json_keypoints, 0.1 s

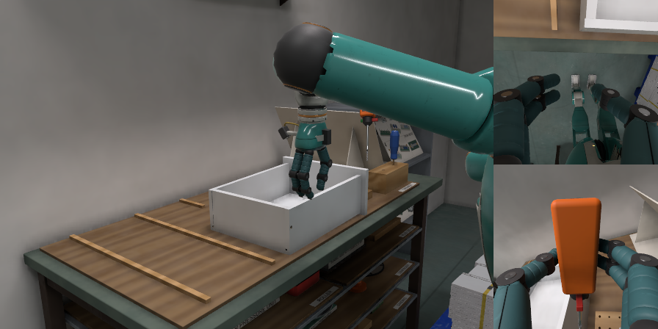R 580 -352 325, 95 27 -12, 21 -90 -39, 35, tips 0 -24 145, 12 28 146, -12 28 146. L 456 154 196, 1 -4 -100, -2 -100 4, 40, tips 0 29 145, 12 -27 146, -12 -28 146. Base. Camera -52 956 480, 64 -73 -24, -76 -65 -3
{"right": {"points": [465.8, -385.0, 339.3, 574.6, -327.4, 335.7, 586.0, -376.9, 313.9], "thumb": [0.0, -24.2, 144.7], "index": [11.5, 28.3, 146.0], "middle": [-11.5, 28.0, 146.3]}, "left": {"points": [455.2, 159.2, 316.3, 455.5, 124.0, 197.8, 456.7, 183.6, 195.1], "thumb": [0.0, 29.1, 145.3], "index": [11.5, -27.5, 146.0], "middle": [-11.5, -27.9, 146.1]}, "base": [0.0, 0.0, 0.000]}

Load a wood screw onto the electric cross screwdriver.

{"right": {"points": [454.2, -408.6, 356.8, 560.6, -350.8, 344.7, 568.7, -384.2, 323.5], "thumb": [0.0, 7.4, 129.5], "index": [11.5, 0.1, 136.2], "middle": [-11.5, -0.3, 136.4]}, "left": {"points": [454.7, 159.4, 316.2, 455.0, 124.2, 197.6, 456.2, 184.1, 195.0], "thumb": [0.0, 29.6, 145.2], "index": [11.5, -27.6, 146.0], "middle": [-11.5, -28.0, 146.1]}}
